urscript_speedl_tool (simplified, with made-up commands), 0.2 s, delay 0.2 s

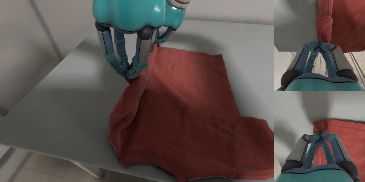R 74 202 427, -24 93 29, 46 37 -80, 0, tips 0 -6 124, 9 0 124, 0 4 122, -5 0 124. L -15 132 172, -8 100 2, 86 6 50, 1, tips 0 8 124, 8 0 125, 0 -6 125, -9 0 124. Base. Head 0 48. Camera 258, 0 74 67, 100 0 0

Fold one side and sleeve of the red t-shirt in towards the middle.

right: speedl(in_tool([-0.060, -0.046, 0.022, 0.02, -0.04, -0.15]), a=5)
right: rq_move(255)
right: set_thumb([0.000, 0.000, 0.000])
right: set_index([0.000, 0.000, 0.000])
right: set_middle([0.000, 0.000, 0.000])
right: set_ring([0.000, 0.000, 0.000])
left: speedl(in_tool([0.016, -0.037, 0.000, 0.01, -0.02, -0.16]), a=5)
left: rq_move(255)
left: set_thumb([0.000, 0.000, 0.000])
left: set_index([0.000, 0.000, 0.000])
left: set_middle([0.000, 0.000, 0.000])
left: set_ring([0.000, 0.000, 0.000])
set_base([0.003, 0.007, -0.12])
set_head([0.00, 0.00])
